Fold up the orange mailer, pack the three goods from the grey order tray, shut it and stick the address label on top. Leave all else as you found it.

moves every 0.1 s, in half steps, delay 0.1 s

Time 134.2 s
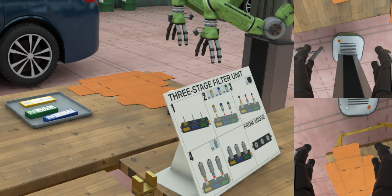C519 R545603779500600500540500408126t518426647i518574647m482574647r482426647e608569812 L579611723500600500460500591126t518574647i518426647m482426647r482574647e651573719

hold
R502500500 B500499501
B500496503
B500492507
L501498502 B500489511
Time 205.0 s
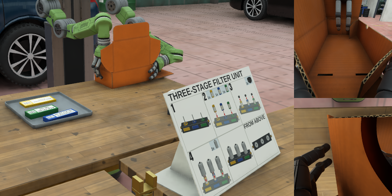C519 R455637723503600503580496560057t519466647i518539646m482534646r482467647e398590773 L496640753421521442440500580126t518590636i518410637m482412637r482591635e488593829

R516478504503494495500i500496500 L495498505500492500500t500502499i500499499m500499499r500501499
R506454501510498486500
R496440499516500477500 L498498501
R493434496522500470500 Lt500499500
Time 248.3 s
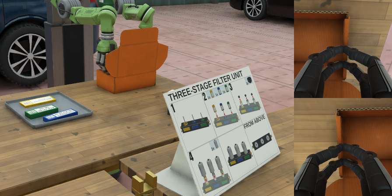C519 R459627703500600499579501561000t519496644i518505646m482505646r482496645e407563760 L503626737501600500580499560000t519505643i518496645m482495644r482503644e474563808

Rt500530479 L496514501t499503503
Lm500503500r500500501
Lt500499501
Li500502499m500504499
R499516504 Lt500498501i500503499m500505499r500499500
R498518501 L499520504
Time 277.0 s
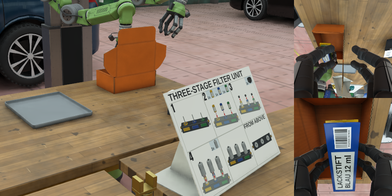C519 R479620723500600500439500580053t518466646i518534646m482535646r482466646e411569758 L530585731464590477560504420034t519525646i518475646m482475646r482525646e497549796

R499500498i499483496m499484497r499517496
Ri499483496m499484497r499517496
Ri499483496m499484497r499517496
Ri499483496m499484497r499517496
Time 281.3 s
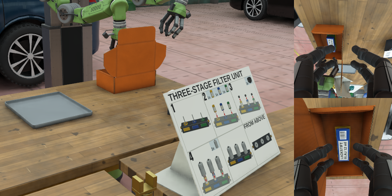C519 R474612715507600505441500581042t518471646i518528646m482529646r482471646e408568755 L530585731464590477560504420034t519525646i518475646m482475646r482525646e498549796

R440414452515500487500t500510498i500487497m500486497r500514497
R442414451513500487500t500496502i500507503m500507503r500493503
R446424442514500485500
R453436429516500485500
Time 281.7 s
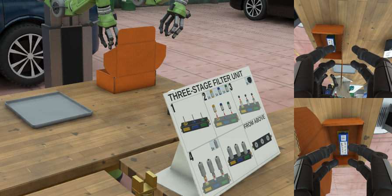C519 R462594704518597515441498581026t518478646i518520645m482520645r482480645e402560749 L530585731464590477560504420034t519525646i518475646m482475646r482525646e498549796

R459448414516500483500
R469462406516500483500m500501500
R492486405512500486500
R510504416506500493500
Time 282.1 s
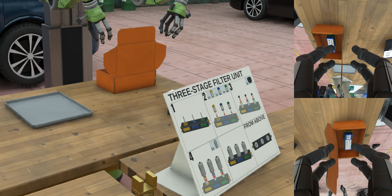C519 R456584686529592527440495580034t518475647i518525647m482525647r482475647e400550736 L530585731464590477561504420034t519525646i518475646m482475646r482525646e498549796

R512508451
R505502487
hold
hold
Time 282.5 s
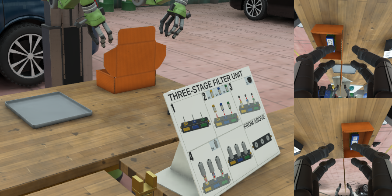C519 R458586677531590529440495580035t518475647i518525647m482525647r482475647e403547725 L530585730464591477560504420034t519525646i518475646m482475646r482525646e497549796

L497498503
hold
R500500500500500498500
R502502500
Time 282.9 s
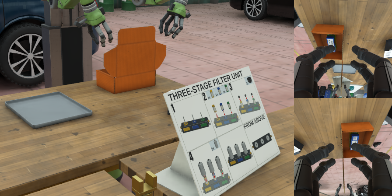C519 R458586677531591529440495580035t518475647i518525647m482525647r482475647e403548726 L530585731464590477561504420034t519525646i518475646m482475646r482525646e497549796

R500500502
hold
hold
hold
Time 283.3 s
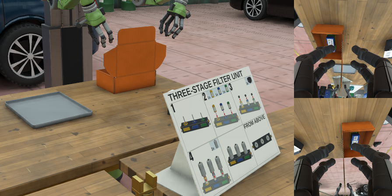C519 R458586677532590529440495580035t518475647i518525647m482525647r482475647e403548726 L530585731464590477560504420034t519525646i518475646m482475646r482525646e497549796

R510526511 L484528496
R520552519498498500500e507528514 L471556491499498498500e479538503
R523562522 L468566488
R520554519 L474556488
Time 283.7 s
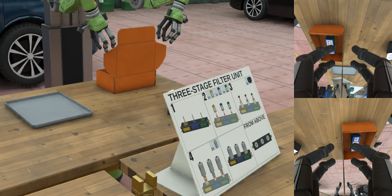C519 R461593679531591529439496579035t518475647i518525647m482525647r482475647e404551727 L527593729465591477561503421034t519525646i518475646m482475646r482525646e495553796

R515542516 L480544491
R507528512 L487528495
R502514509 L492514498
hold
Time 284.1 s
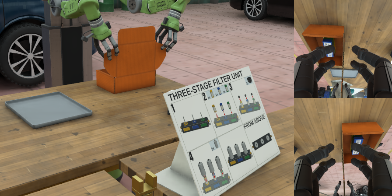C519 R464602682532590529439496579035t518475647i518525647m482525647r482475647e404556730 L523602727465591477561503421034t519525646i518475646m482475646r482525646e492559797

hold
Rt500503500i500497500m500497500r500503500 Lt500498500i500503500m500502500r500497500
Rt500505500i500495500m500495500r500505500 Lt500495500i500505500m500504500r500495500
Rt500505500r500505500
Rt500505500i500495500m500495500r500505500 Lt500496500i500505500m500504500r500495500
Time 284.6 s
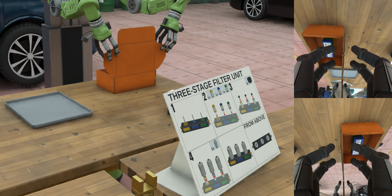C519 R464602682532591528440496580030t518477647i518523647m482523647r482477647e404557730 L523602727465591476561503421031t519523646i518477647m482476646r482523646e492559797

Rt500505500i500495500m500495500r500505500 Lt500496500i500505500m500504500r500495500
Rt500505500i500495500m500495500r500505500 Lt500496500i500505500m500504500r500495500
Rt500505500i500495500m500495500r500505500 Lt500496500i500505500m500504500r500495500
Rt500505500i500495500m500495500r500505500 Lt500496500i500505500m500504500r500495500
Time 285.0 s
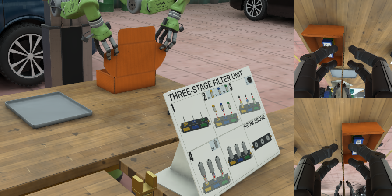C519 R464602682532591528440496580018t518483647i518517647m482518647r482482647e404557730 L523602727465591476561503421019t519518646i518483647m482481646r482518646e492559797

Rt500505500i500495500m500495500r500505500 Lt500496500i500505500m500504500r500495500
Rt500505500i500495500m500495500r500505500 Lt500496500i500505500m500504500r500495500
Rt500505500i500495500m500495500r500505500 Lt500496500i500505500m500504500r500495500
Rt500505500i500495500m500495500r500505500 Lt500496500i500505500m500504500r500495500
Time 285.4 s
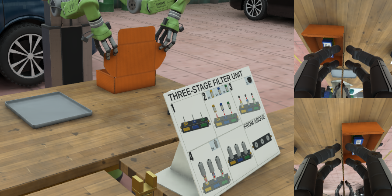C519 R464602682532591528440496580007t518489647i518512647m482512647r482488647e404557730 L523602727465591476561503421009t519513646i518488647m482485646r482512647e492559797

Rt500505500i500495500m500495500r500505500 Lt500496500i500505500m500504500r500495500
Rt500501500i500497500m500495500r500505500 Lt500496500i500505500m500504500r500495500
R500500502t500506497i500491496m500492496r500508496 Lt500496500i500501500m500504500r500499500
Rt500512493i500483491m500483491r500515491 Lt500501500m500504500
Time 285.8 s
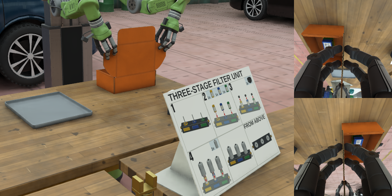C519 R464602682532591528439496580000t518493648i518509648m482509648r482492647e404557730 L523602727465591476561503421001t519509647i518492647m482490646r482508647e492559797

Rt500517490i500477486m500477486r500522487 Lm500505500r500500499
Rt500516491i500478487r500520488 Lt500496498i500508497m500504498r500493497
Rt500515492i500478488m500479488r500520489 Lt500488496i500516493m500512494r500484493
Lt500483493i500523488m500520489r500476488
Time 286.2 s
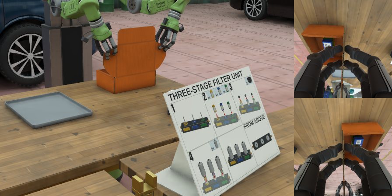C519 R464602682532591528439496579000t518494646i518507646m482507646r482494646e404557730 L523602727465591476561503421001t519509647i518492647m482492647r482508647e492559797

Lt500483492i500524487m500521488r500475487
Li500525486m500522488
Lt500485492r500477487
hold
Lm500521488
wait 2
R498496501 L497496503
R498494501
L497496503
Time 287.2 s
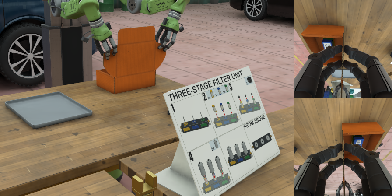C519 R464602682532591528439496579000t518494646i518507646m482507646r482494646e404557730 L523602727465591476561503421000t519506646i518493647m482493646r482506646e492559797

hold
L499498504
hold
R494498507500514500500 L496500507500488500500
R488500516498540500500 L488500514500464498500
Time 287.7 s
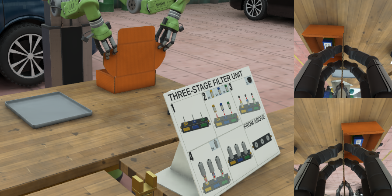C519 R464602682532591528439496579000t518494646i518507646m482507646r482494646e404557730 L523602727465591476561503421000t519506646i518493647m482493646r482506646e492559797

R486500523498558500500 L483500519500446498500
R485498527498564500500 L478498522499438498500
R489498528498562500500 L477498517499438498500
R496498526498562500500m500478488r500518490 L478498513499438498500t500483491i500523487m500521489r500479488
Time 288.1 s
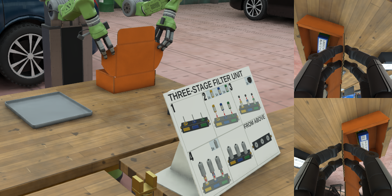C519 R462602685539591514472498596000t518493646i518507646m482508646r482494646e398563741 L520602730477591466584502446000t519507647i518494647m482492646r482505646e483565805

R501500523498564500500 L478500507498438500500
R503500523498562500500 L476502505498438500500
R502500525499562498500 L474500504498436500500
R504498526499562498500 L475500502498436500500
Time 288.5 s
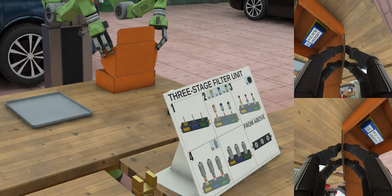C519 R462602690540591493518500598000t518493646i518507646m482508646r482494646e393568754 L516602731496591459599500490000t518507647i518494646m482492646r482505646e473571814

R506500528497564495500 L473500502496438499500
R505502530494564492500 L470502505491438496500
R502508535489562487500 L467508508483438492500
R498512541484562480500 L462512513476438490500
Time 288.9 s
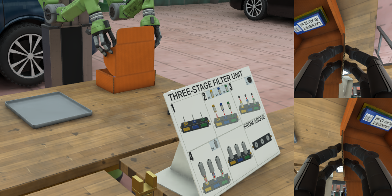C519 R462602695535590472560501580000t518493646i518507646m482508646r482494646e389571764 L511602732517590459594499535000t518507647i518494646m482492646r482505646e464573820

R494518544477552474500 L462518520468446486500
R485526544471536468500 L465526526462462480500
R478536542463522464500 L467536533455478475500
R472544539456510462500 L471544536452492468500
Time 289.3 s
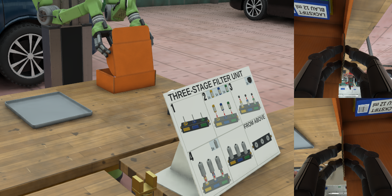C519 R461605702535577446585497552000t518494646i518507646m482508646r482494646e375575776 L504605735542577452573502568000t518507647i518494646m482492646r482505646e456577836

R474548533453502466500 L477548536453500466500
R477550527456498469500 L480548530457502467500
R480550522460496472500 L484548525462502470500
R482550514460492480500 L489548520469508468500
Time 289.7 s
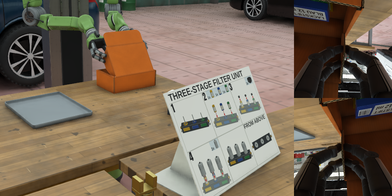C519 R456613709548546425586492550000t518493646i518506646m482508646r482495645e355577783 L499613742559546434572508569000t518507647i518494646m482491646r482505646e453578859

R486546509460488486500 L494544517474512465500
R490534508469488491500 L495532511482512473500
R495518505484494496500 L497514505
hold
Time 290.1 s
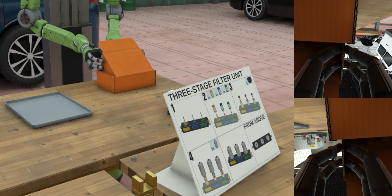C519 R454621712558519421581496558000t518494646i518507646m482507646r482494646e350580783 L498621745561519423578503562000t518507647i518494646m482492646r482505646e454580864

L500500500500500498500
hold
hold
R500496498501500502500t500514493i500482491m500482491r500517492 L500494498t500485492i500520489m500517491r500481490
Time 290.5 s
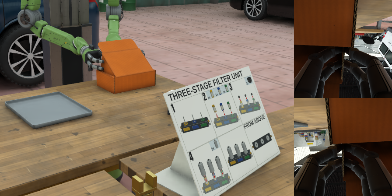C519 R454622712559517421581497559000t518494646i518507646m482507646r482493646e350580783 L497622745560518422579503562000t518507647i518494646m482493646r482506646e454580864

R500492498t500506498i500492497m500492497r500507498 L500490498502500500500t500494497i500509496m500508497r500492497
Rt500499500i500501500m500501500r500499500 Lt500501500i500499500m500499500r500501500
R498498501502502500500t500499500m500501500 L500494502502500500500
R486494517503502503500t500498499i500502499m500502499r500499499 L488492518502498500500t500501500i500498500m500498500r500501499
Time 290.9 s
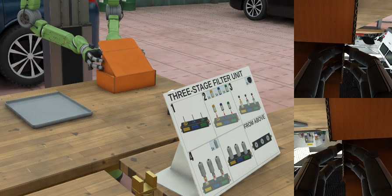C519 R454621712559518421581497559000t518493647i518507646m482507646r482492647e350580784 L497621745560519422579502561000t518508647i518493647m482492646r482507647e454580865

R472488532t500499499m500502499r500499499 L475486535504498501500t500502500i500498500m500498500r500501500
R465484541503500503500t500496499i500504500m500504499r500496499 L471482544503500503500t500504500i500495500m500496500r500504500
R466478539506502501500t500491500i500510501m500509501r500490500 L480480549503500503500t500502499i500497500m500497500r500503499
R468468529517514496500t500490500m500509501r500491501 L517484558503500503500t500507499i500492500m500492500r500508499
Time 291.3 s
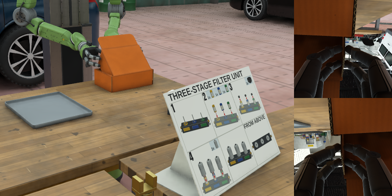C519 R449619717558522421581497559005t518489646i518509645m482510645r482490646e343577782 L493618751560522423579502562005t518512647i518491647m482490646r482510647e458577871

R470458522531526489500t500494501 L555486563503498503500t500511500i500488500m500488501r500512500
R475456519536530486500 L572482550506484510500t500515500i500484500m500483500r500516500
R479456518538530487500t500501500 L573476528505464520500t500517500i500481500m500481500r500518500
R488454516538532489500i500501500 L577472504508454527500t500517500i500481500m500481500r500519500
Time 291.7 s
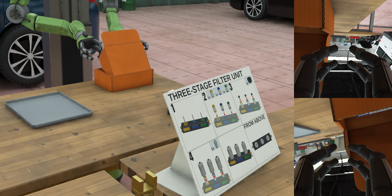C519 R442611723548534419588482544022t518480647i518518647m482518646r482481647e337573775 L501615763562527427575504566027t518523647i518480647m482478647r482521647e446571879

R509448521542534488500 L589468482515458530500t500518500i500480500m500481500r500519500
R529442524545536486500e579530498 L597464464521470532500t500518500i500481500m500481500r500519500
R541436526547538485500 L597460456527488533500t500518500i500481500m500480500r500519500
R541438524545536486500 L582464458529502534500t500516500i500483500m500483500r500517500
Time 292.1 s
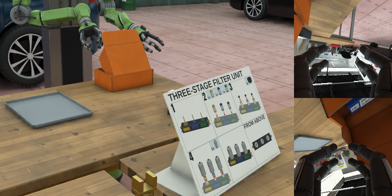C519 R442600728533554423592464515022t518481647i518519647m482519646r482481647e345575773 L520609761573546449552510585071t518544647i518457647m482456647r482543647e443575863

R535450519535528490500 L545478468526512539500m500490500
R525460514527524492500 L513490472521514542500
R521466513525520492500 L498494475516514543500
R519466515525518492500t500504500i500496500m500497500r500504500 L495496476514516543500
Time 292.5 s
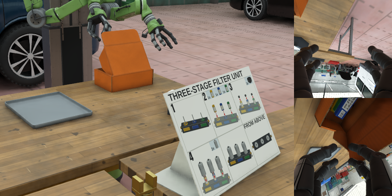C519 R449590733523571433589456484022t518481647i518519647m482519646r482481647e365578774 L531605754554572457555509583103t518560647i518441647m482440647r482559647e451576841

R519468513522520493500t500505500i500495500m500495500r500505500 L495498476513518540500
R524468512522520493500t500505500r500505500 L494500476511518540500
R524468512522518493500t500505500i500495500m500495500r500505500 L494502476509518539500
R532466514527520492500t500505500i500495500m500495500r500505500 L492504473507522541500
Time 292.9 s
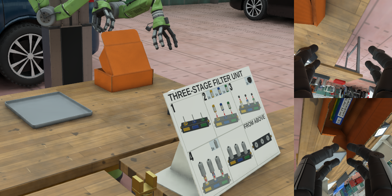C519 R454584736519580443582456465014t518486647i518515647m482515646r482485647e378575774 L530605749525588459561519577104t518560647i518440647m482440647r482559647e463572827

R557458518534526488500t500505500i500495500m500495500r500505500 L488506464499532545500
R582452520541532485500t500505500i500495500m500495500r500505500 L486506457486540548500
R592450520545536484500t500505500i500495500m500495500r500505500 L486506455467546543500
R584454520541532485500t500505500i500495500m500495500r500505500 L488508458455544534500
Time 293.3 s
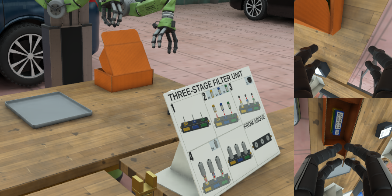C519 R466576740516590461570461440003t518491647i518510647m482510647r482490647e393563772 L527606741487589456568540562104t518560647i518440647m482440647r482560647e477566817

R546472513525518490500t500501499i500497499m500498499r500503499 L488508466456536522500
R511490507t500511494i500483491m500484492r500517491 L488506474460528513500
Rt500513494i500481491m500482491r500518491 L487504478463526509500
Rt500505498i500493497m500493497r500507497 L486502480467522508500
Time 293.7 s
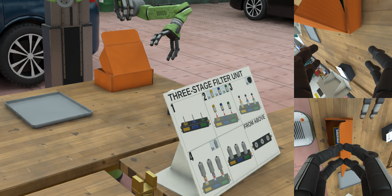C519 R478570743517596476557471423000t518494646i518507646m482507646r482494646e402551770 L525607733457568440570567525104t518560647i518440647m482440647r482560647e487566814

Rt500503499i500495498m500495498r500505498 L492502490481512504500
Ri500495498m500496499r500504498 L499502498
Ri500495498
Rt500503498m500496498
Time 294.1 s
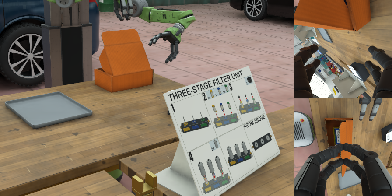C519 R477570743518596476557471424000t518495646i518507647m482506646r482494646e402551770 L523608730448556436570571506104t518560647i518440647m482440647r482560647e490566812

Ri500495498
L496498501500500500500
R496500501t500503499 L494498499
R496500501i500496498
